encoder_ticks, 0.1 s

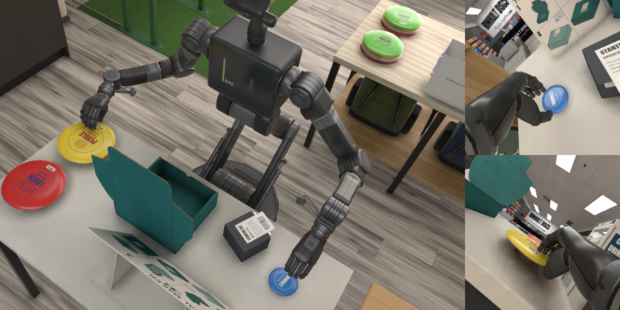R joints -19 24 37 96 117 -51 -86, 383 -439 42, 72 27 -64, 60 22 77, 31, tips 15 19 125, 21 65 126, 4 65 126, -12 63 122, -28 64 109. L joints -3 49 22 105 57 -65 -7, 437 477 78, 14 -1 -99, -99 8 -14, 45, tips 15 -17 124, 21 -77 126, 4 -77 125, -12 -77 122, -28 -79 109. Torso joints 278. Base. Camera 1132 542 1378, -56 -28 -78, -55 83 10
1832,2323,2470,3143,3376,1471,1072,31,15,19,125,21,65,126,4,65,126,-12,63,122,-28,64,109,2012,2602,2293,3242,2694,1309,1966,45,15,-17,124,21,-77,126,4,-77,125,-12,-77,122,-28,-79,109,278,0,0,2048

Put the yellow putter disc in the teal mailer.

1832,2323,2469,3143,3375,1471,1074,11,17,46,118,20,52,122,4,60,123,-12,59,122,-28,63,109,2013,2602,2292,3242,2694,1309,1966,45,15,-17,124,21,-77,126,4,-77,125,-12,-77,122,-27,-80,109,278,0,0,2048
